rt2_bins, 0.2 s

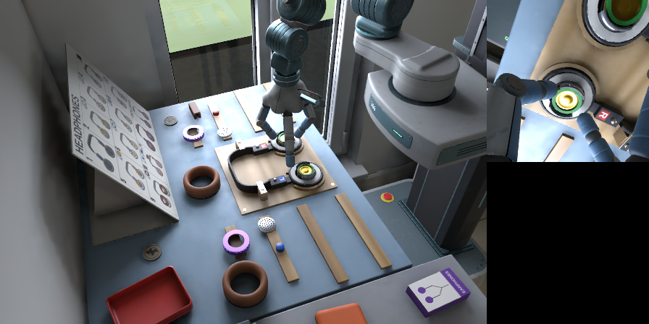R 389 -62 41, 0 0 -100, 96 -29 0, 42, tips 0 -31 157, 124 0 138, 0 30 157, -124 0 138. Camera 716 716 768, -19 -69 -70, -95 31 -5

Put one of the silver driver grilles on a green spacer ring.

0 130 132 144 128 128 128 178 128 124 128 128 128 128 128 132 128 128 128 128
